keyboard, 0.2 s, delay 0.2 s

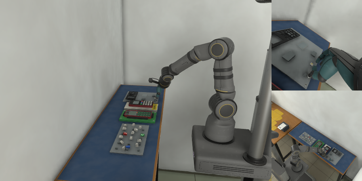R 124 519 1281, -25 97 4, 17 1 99, 6, tips 15 26 90, 15 52 91, 5 36 62. Base. Camera 538, 0 35 94, 100 0 0

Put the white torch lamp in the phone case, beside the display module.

> x1 thumb 0 -1 1 index 0 2 1 middle 0 0 3
